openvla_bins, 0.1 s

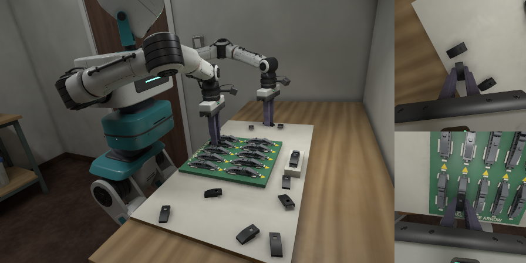R 74 34 906, 12 92 38, -47 39 -79, 21. L 332 -42 1070, 12 92 37, -68 35 -65, 20. Base. Camera 426, -12 -92 -37

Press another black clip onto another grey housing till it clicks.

128 128 128 128 128 128 0 128 128 128 128 128 128 0 128 128 128
